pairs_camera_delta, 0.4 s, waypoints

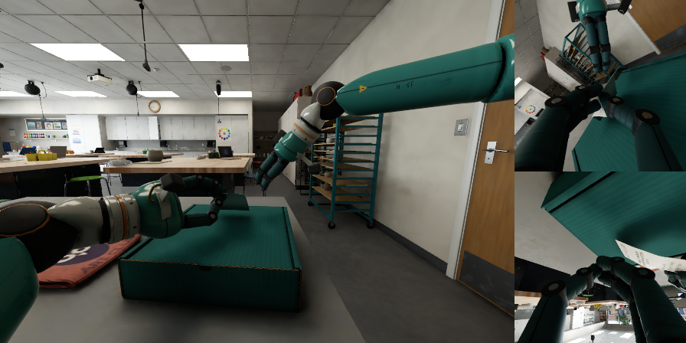R 15 29 441, -55 72 42, -50 12 -86, 0, tips 0 -6 145, 12 3 146, -12 3 146. L -79 49 349, 62 -7 78, 47 83 -30, 0, tips 0 5 144, 12 -4 146, -12 -5 145. Base. Head -3 8. Camera 241, 0 -99 -14

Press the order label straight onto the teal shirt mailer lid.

R: position x=-3 y=+0 z=+1 rotation rx=+0.0 ry=-1.4 rz=-0.5 thumb thumb_x=+0 thumb_y=+2 thumb_z=+0 index index_x=+0 index_y=-1 index_z=-1 middle middle_x=+0 middle_y=-1 middle_z=-1 | L: position x=+0 y=+0 z=+0 rotation rx=+0.0 ry=+0.0 rz=+0.1 grip=+1 thumb thumb_x=+0 thumb_y=-9 thumb_z=-5 index index_x=+0 index_y=+7 index_z=-3 middle middle_x=+0 middle_y=+7 middle_z=-4 | base forward=+0 left=+0 turn_left=+0.0
